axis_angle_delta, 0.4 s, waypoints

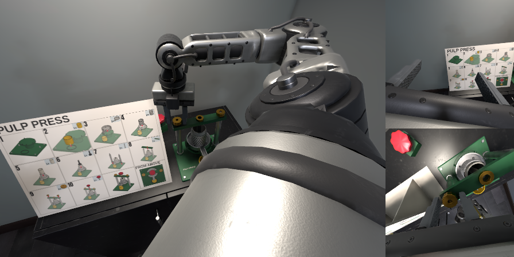R 326 -350 202, 0 0 -100, -86 -51 0, 39. L 425 150 423, 69 -61 -39, -72 -63 -30, 110. Base. Head -57 47. Camera 83 -67 555, 37 -57 -73, -84 -54 0

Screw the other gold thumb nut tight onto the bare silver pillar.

right position: 0.0 0.0 0.0; rotation: 0.00 -0.01 1.00 49.3
base: 0.0 0.0 0.0
